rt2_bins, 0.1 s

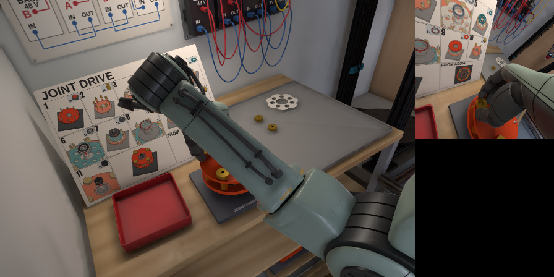R 583 87 112, 0 0 -100, 56 -83 0, 21, tips 20 34 149, 31 76 150, 8 73 150, -13 49 80. Base. Camera 155 265 504, 72 -31 -62, -48 -87 -11

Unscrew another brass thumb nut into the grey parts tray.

0 128 128 128 128 128 128 251 130 140 120 127 121 125 128 122 124 128 128 127 128 128 128
